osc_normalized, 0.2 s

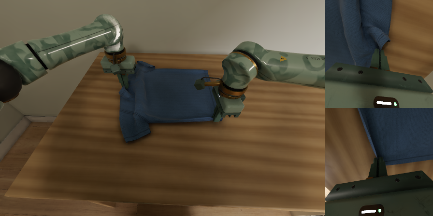R 509 -169 818, -1 0 -100, 100 6 -1, 2. L 652 182 828, 1 -1 -100, 0 100 -1, 2. Base. Head 3 50. Camera 222 4 1200, 64 3 -77, 5 -100 0

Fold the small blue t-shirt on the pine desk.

[0.001, 0.003, 0.014, 0.000, 0.000, 0.000, 1.00, -0.020, 0.047, 0.031, -0.029, -0.003, -0.001, 1.00, 0.000, 0.000, 0.000, 0.000, 0.000]
